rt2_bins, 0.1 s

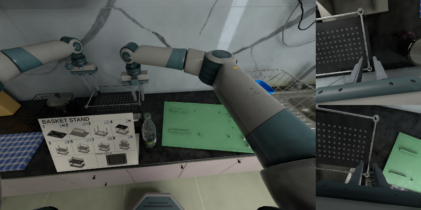R 628 111 1075, 0 -2 -100, 9 -100 2, 34. L 720 410 1074, 0 -1 -100, -9 100 -1, 34. Base. Head 0 46. Camera 138 3 1528, 69 0 -72, 0 -100 0

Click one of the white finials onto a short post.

0 126 118 137 128 128 132 187 123 118 135 128 128 136 187 128 128 128 128 128
